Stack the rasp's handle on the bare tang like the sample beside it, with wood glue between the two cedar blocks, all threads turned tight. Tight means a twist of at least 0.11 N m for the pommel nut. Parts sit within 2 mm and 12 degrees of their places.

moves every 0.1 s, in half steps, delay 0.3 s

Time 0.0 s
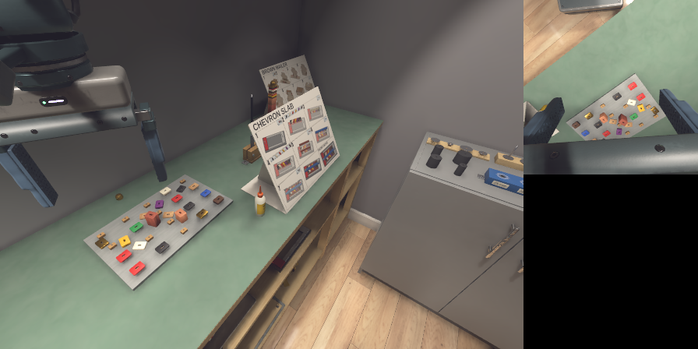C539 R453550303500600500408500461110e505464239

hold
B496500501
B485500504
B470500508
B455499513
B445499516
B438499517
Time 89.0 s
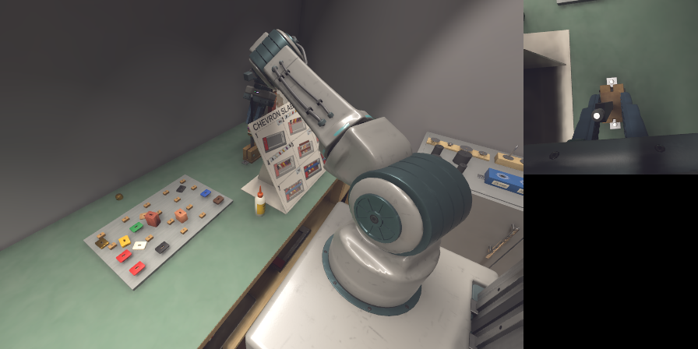C539 R489604454471588462420500561022e507533390

hold
R500502500500500500510
R500502500500500500509
hold
hold
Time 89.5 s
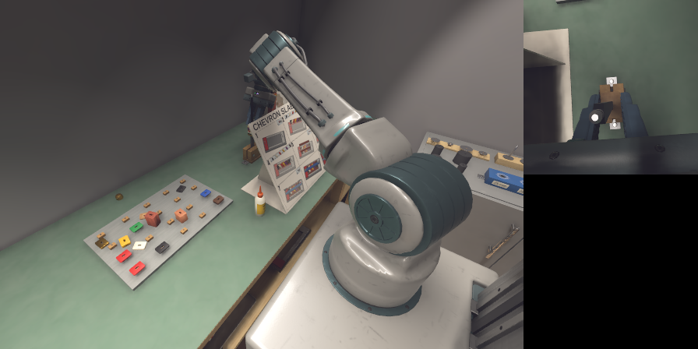C539 R489605454471588462420500561026e507534390

R500490500
R500472500
R500444500
R500418500
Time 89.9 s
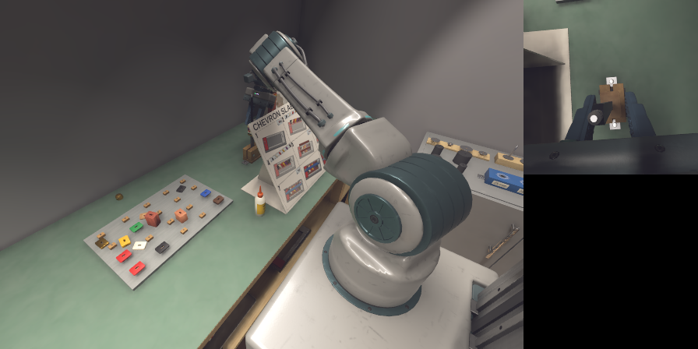C539 R489605454471588462420500561031e507534390

R500398500
R502388498
R499394496
R493410491500502500500
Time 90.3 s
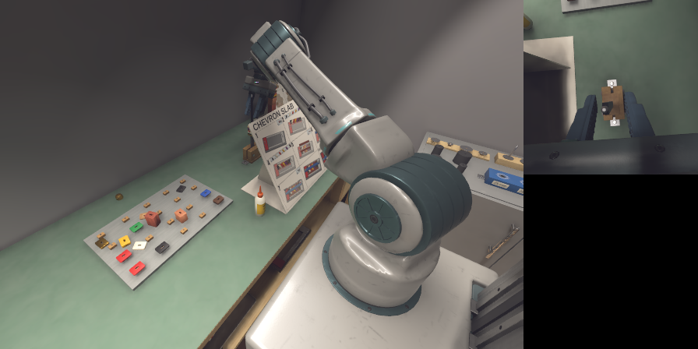C539 R489593454471588463420500561031e507529389

R479440475500506500500
R462472452498514502500
R445504432497520504500
R438528421497526504500
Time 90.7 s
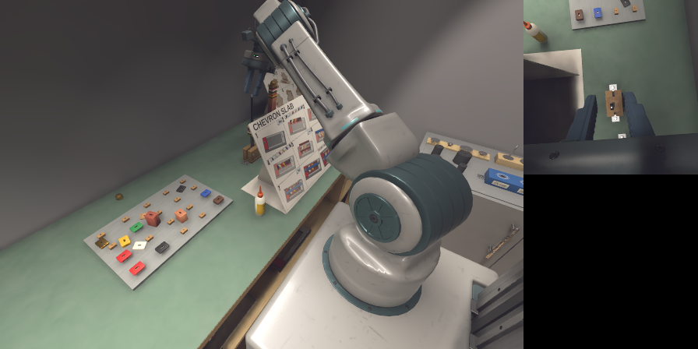C539 R488573453471588463421500561031e510521387

R435540418498530502500
R437544416496532501500e445458419
R435546416495532503500
R437548418497534504500
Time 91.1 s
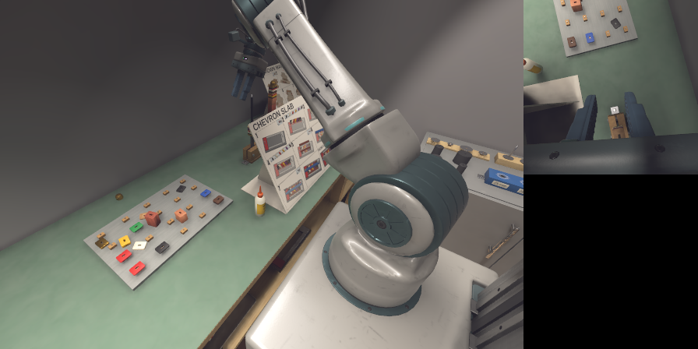C539 R476576437463587467433500575031e498506370

R437546418497534504500
R437544418497534504500
R435546418497536504500e470476425
R435546418499536506500e472480425
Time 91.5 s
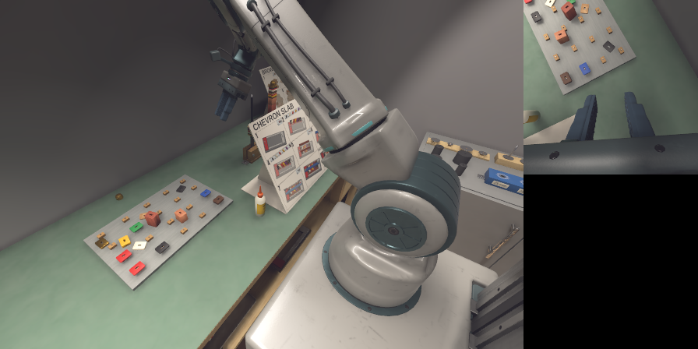C539 R463585419454585475453500588031e489498354

R437546418499536506500e476484428
R438544421499536506500
R436544420499534504500
R435546418499534504500
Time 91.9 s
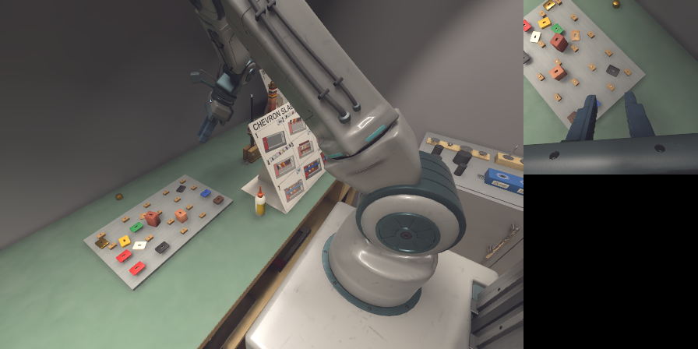C539 R451593405447583485474500596031e485495343

R435544418499534504500e477502432
R439544419499532504500e474508430
R438546421499530504500
R436548420501530506500
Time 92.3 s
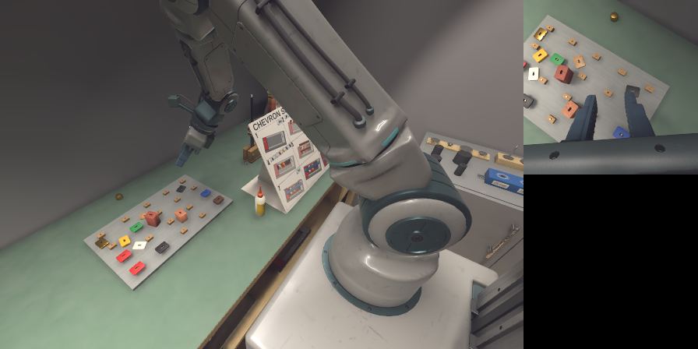C539 R437604386442581500501500600031e480492325

R442554427501528504500
R450562436501526504500
R464562455499520504500
R481552477500510502500
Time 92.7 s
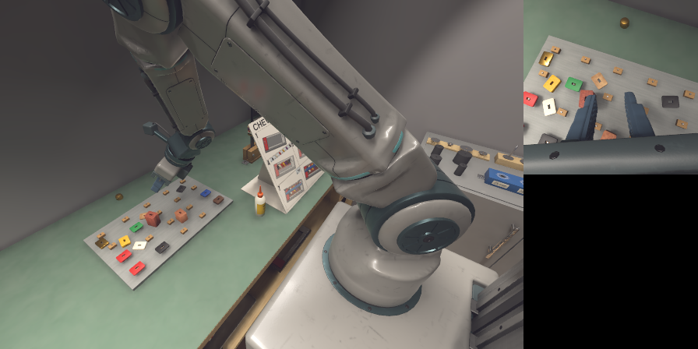C539 R426613371441580511520501598031e476495315

R493534495
R498516500
hold
hold
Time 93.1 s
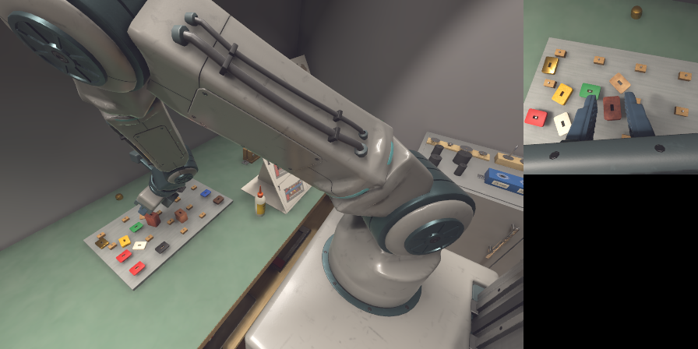C539 R420624364442579518531501595031e468505304

hold
R500512500
R500526500
R500530500
R500524500
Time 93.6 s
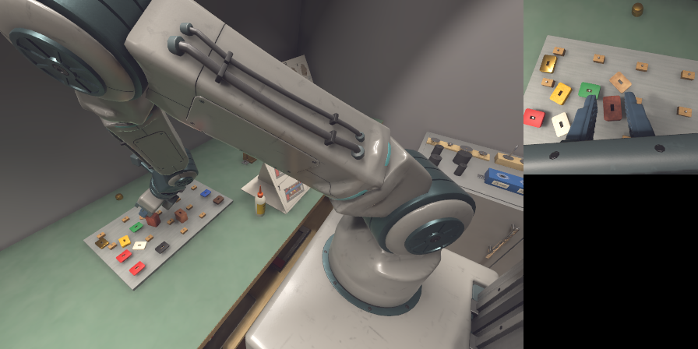C539 R419625363441579518531501595031e467507304

R500516500
R500510500
hold
hold
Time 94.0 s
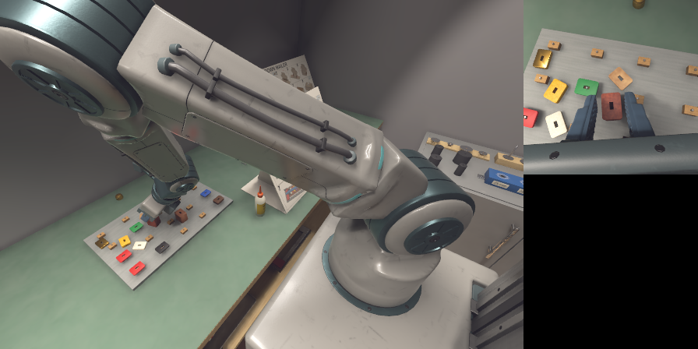C539 R419630363442579518531501595031e464511304

R500500500500500500485
R500500500
hold
hold
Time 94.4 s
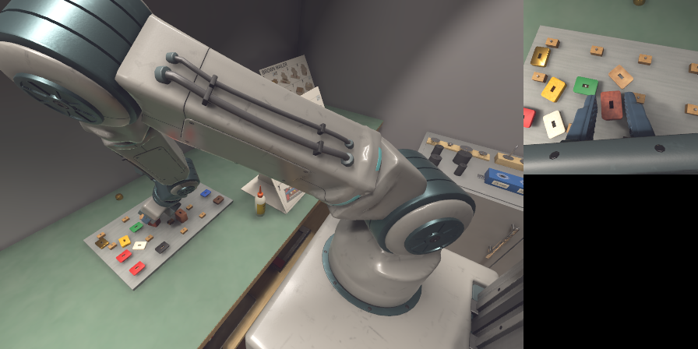C539 R419632363442579518531501595031e464513304

hold
R500500500500500500490
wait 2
R502482500
R503460505500502500500
R516434518500508500500
R527422534500516500500
R541424552500526500500
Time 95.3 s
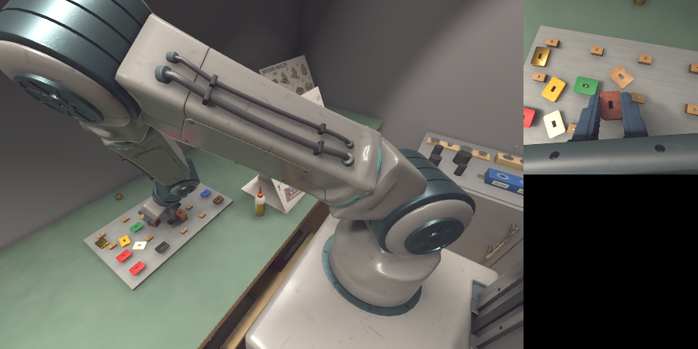C539 R419631363442579518531501595022e464512304

R548434561500534500500
R551446566500540500500
R551452566500542500500
R550458564500542500500
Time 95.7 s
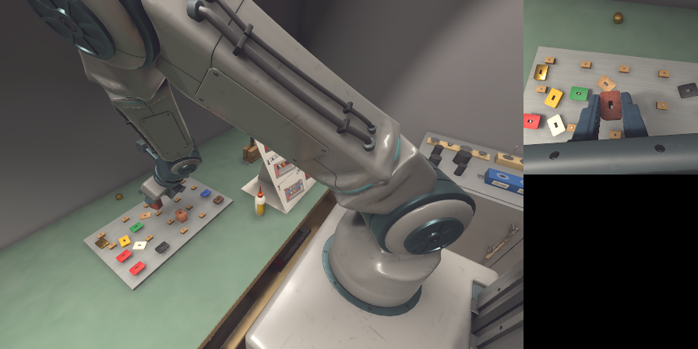C539 R426615371444579526543501590022e475496307

R546460561500540500500
R546460559500540500500
R546460559500540500500
R545460557500542500500
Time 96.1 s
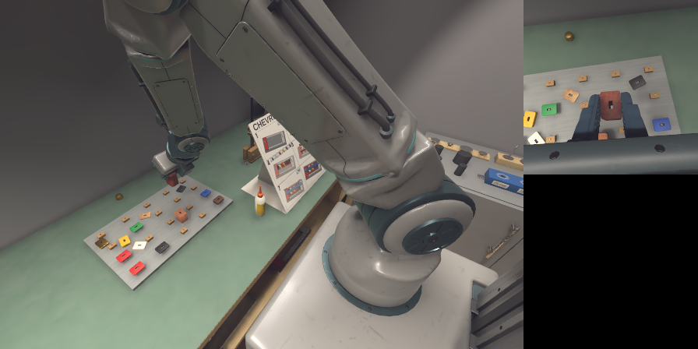C539 R436605384454579541567501574022e482489310

R545462557500542500500
R543462555500540500500
R545464555500540500500
R543464555500540500500
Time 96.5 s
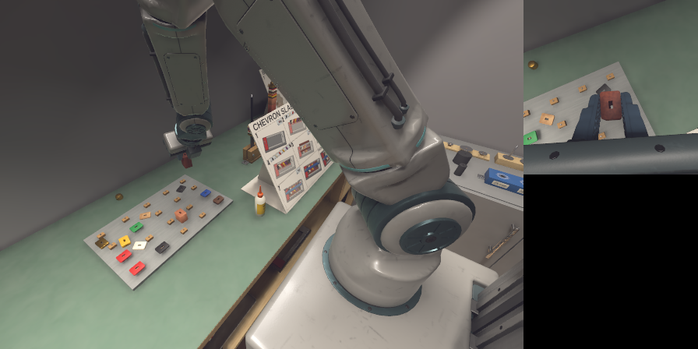C539 R444598395465579551583501555022e487485313

R543464555500540498500
R543462555500540498500
R545462557502540500500
R545462557502540500500
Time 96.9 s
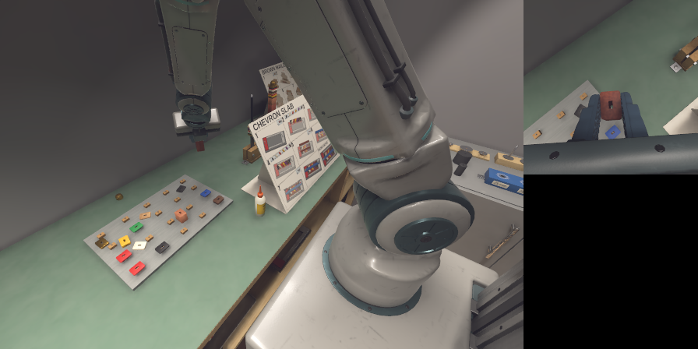C539 R453591406481579558596501529022e492481318

R545462557500542500500
R545460557500542500500
R546460559500540500500
R548460561500540500500
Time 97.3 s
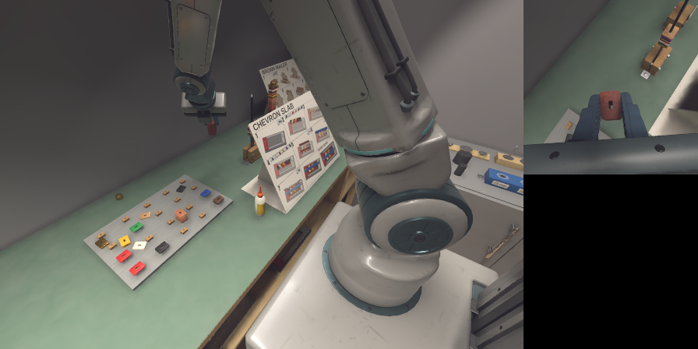C539 R461583418499579562600501501022e495479323

R550458562500540500500
R552456564500540500500e491520535
R551456566500540498500
R550458564500536498500
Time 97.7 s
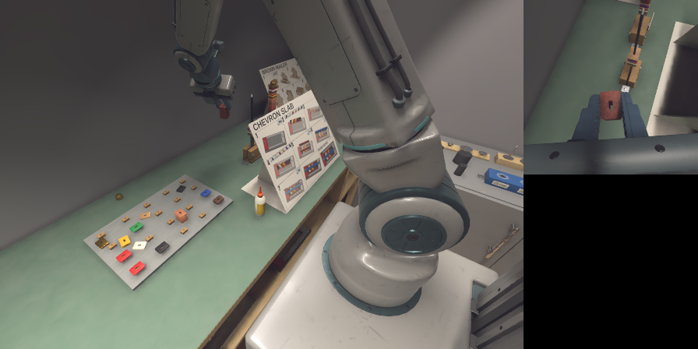C539 R471575430516579559596501472022e496480330

R544466559502530500500
R535486541502518500500
R519504525
R507510509500502500500
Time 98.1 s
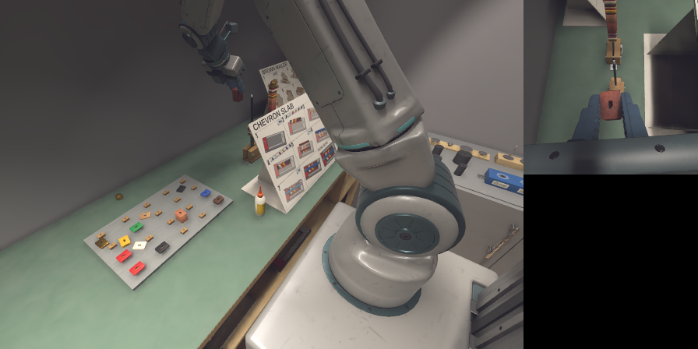C539 R482565444534579551583500445022e495486341

hold
hold
R500500500
hold
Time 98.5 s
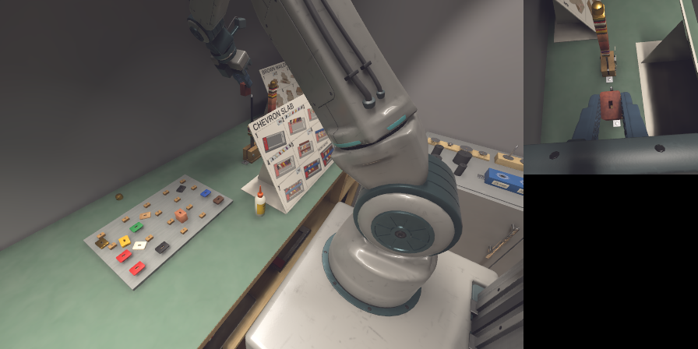C539 R486565449537579549580501440022e494487343

R507502509
R514500516
R519502525
R520502527
R517506523
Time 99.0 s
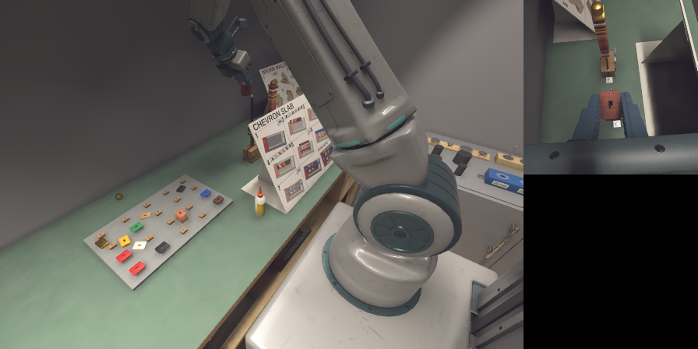C539 R486565450537579549580501440022e494488344

R512508514
R505512507
R502514502
R500516500
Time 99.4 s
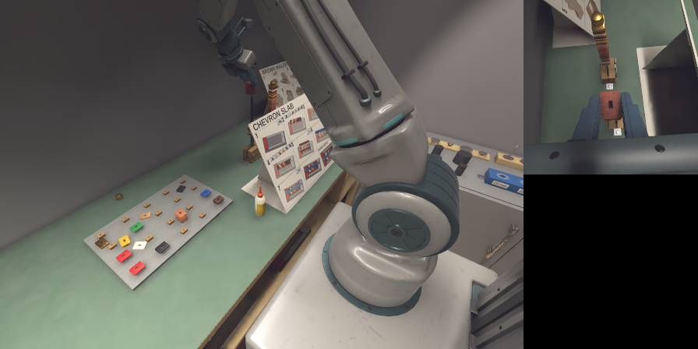C539 R490566455537579549580501440022e496489348

R500516500
R500512500
hold
R500506500
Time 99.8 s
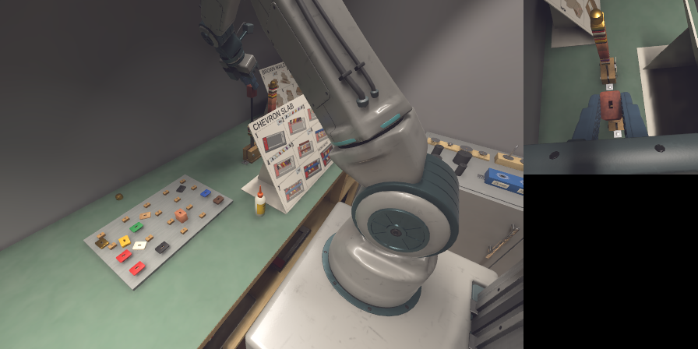C539 R490569455537579549580501440022e495490349

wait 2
R498504500
hold
R496504499
hold
R498506500
R502506500
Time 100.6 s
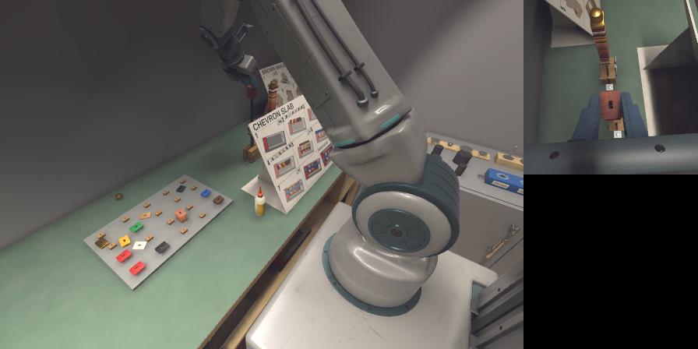C539 R490569455537579550580501440022e495490349

R502504500500500500500
hold
hold
R500518500
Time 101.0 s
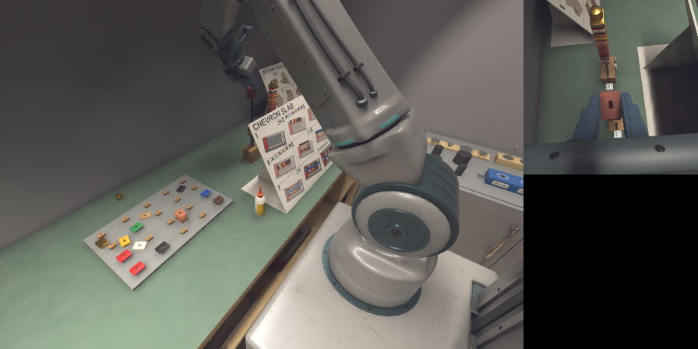C539 R490570455537579549580501440022e494491349

R500540500
R500568500
R500584500
R500588500
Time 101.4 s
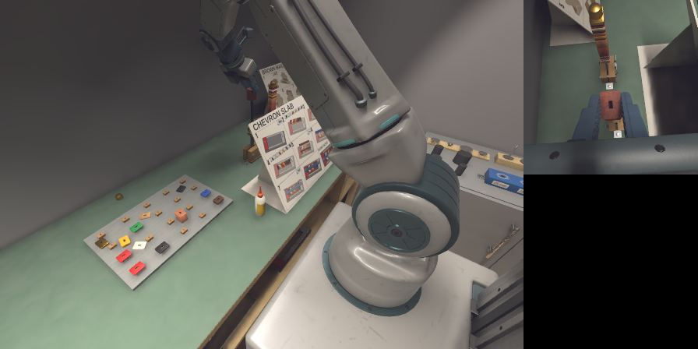C539 R490574455537579549580501440022e493492350

R500580500e470540514
R500560500
R500540500
R500522500
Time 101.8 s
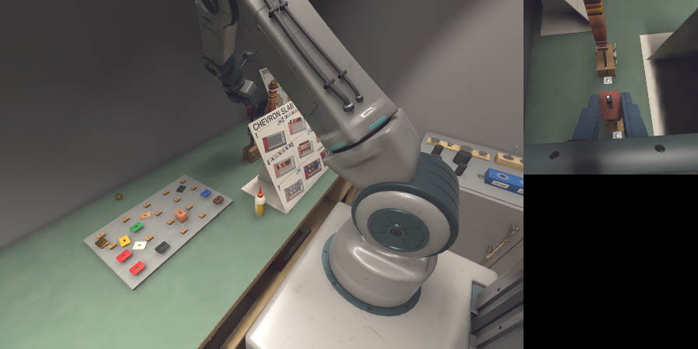C539 R490591455537579549580501439022e488500353

R500514500
R500508500
R500502500
hold
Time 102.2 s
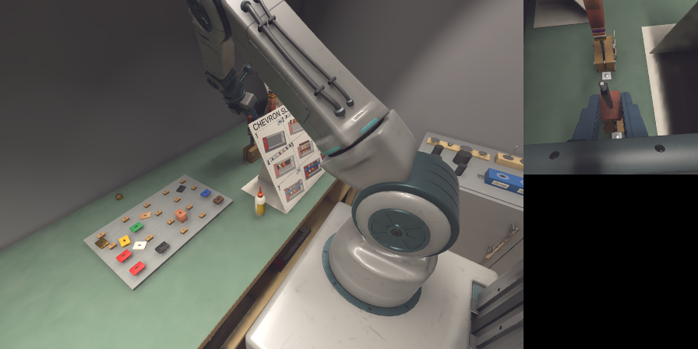C539 R490597455537579549580501440022e486503354

hold
R500500500500500500510
R500500500500500500509
hold
hold
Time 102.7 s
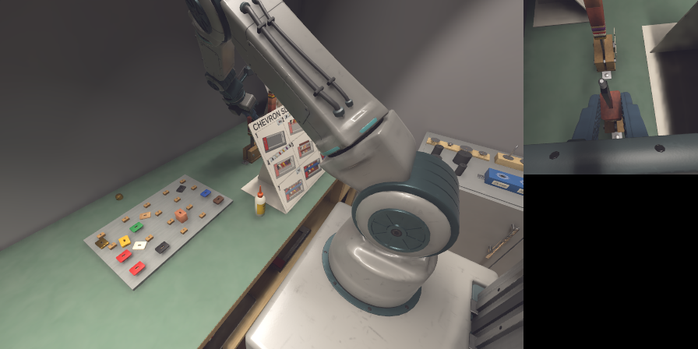C539 R490598455537579549580501440022e485503355

R495496493
R486490482
R473480466
R463470448
R459472436500502500529
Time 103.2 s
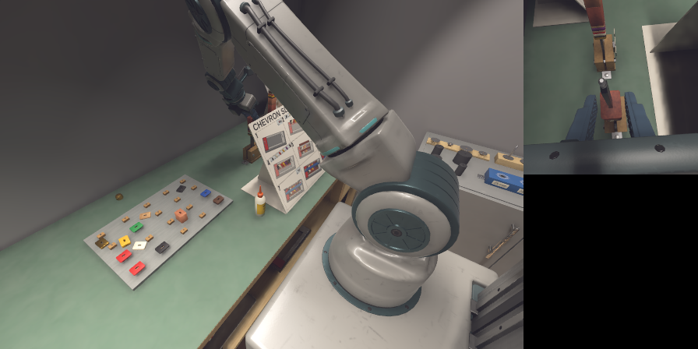C539 R490597455537579549580501439031e485503354

R464482426502504498500
R475502420505512497500
R486518411507520493500
R497532405507528491500e447528432
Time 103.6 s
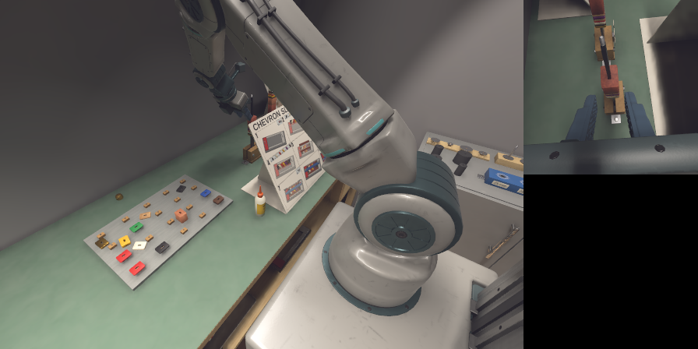C539 R483592444537579549579501439045e483497343

R505542404510534489500
R509546406510536487500
R511548411508534487500
R512546413508534487500
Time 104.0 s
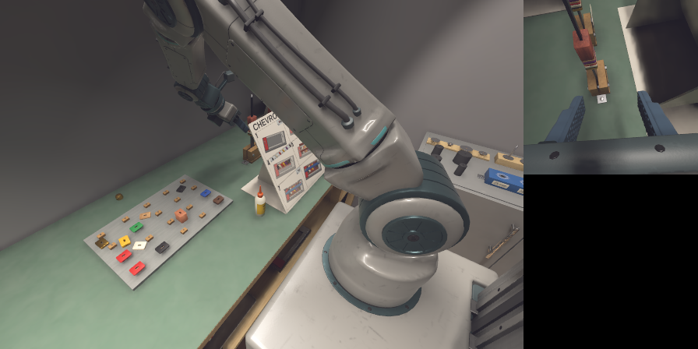C539 R480596425548574547569501428060e474502329

R512546413506536487500
R510546413506536485500
R510546413504536484500
R513548411504534484500
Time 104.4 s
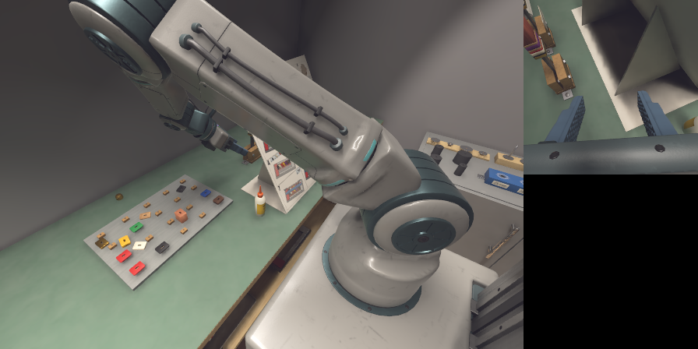C539 R483604409563567539552501415060e467509322

R513552409504534486500e475554478
R520554418502532486500e476558484
R526556431502528488500
R529550454501522492500
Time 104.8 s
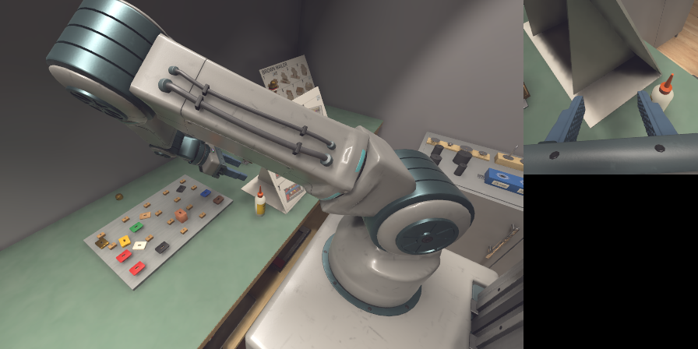C539 R485615389579557522527500404060e460522315

R527540478501512496500
R519526495498506498500
R510512499
hold
